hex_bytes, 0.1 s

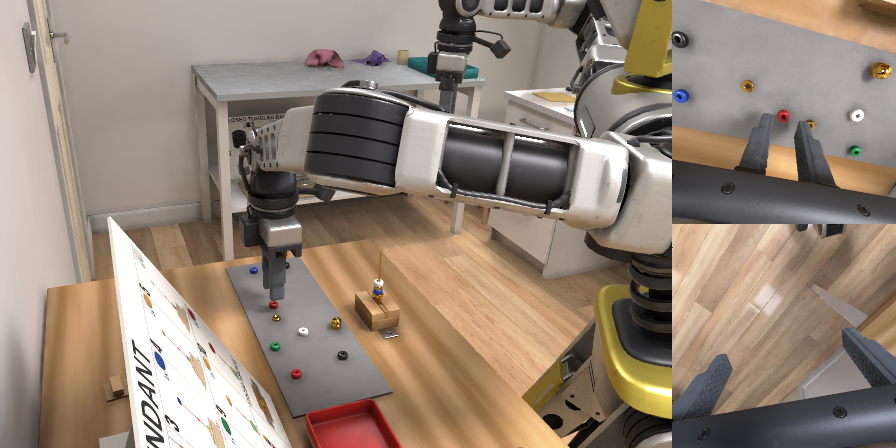R 222 299 1107, 0 100 0, -26 0 -96, 110. L -73 464 741, 0 100 -1, 38 -1 -93, 23. Base. Camera 506, 2 44 90, 100 -4 0

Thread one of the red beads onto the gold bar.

8008008008008008000007FF7FF828800800800C98800800800
